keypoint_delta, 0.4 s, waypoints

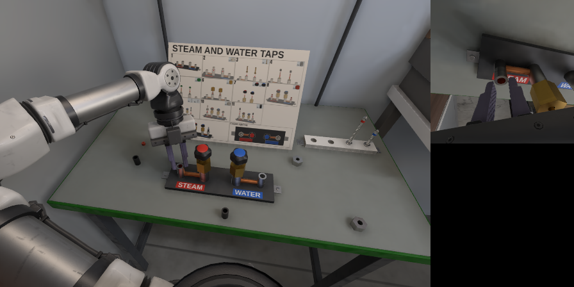R -96 445 358, 10 94 -32, 95 0 31, 21. Base. Head 8 46. Camera 515, 0 72 70, 100 0 0

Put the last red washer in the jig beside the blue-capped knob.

R489477510495499499505499501 B500500500
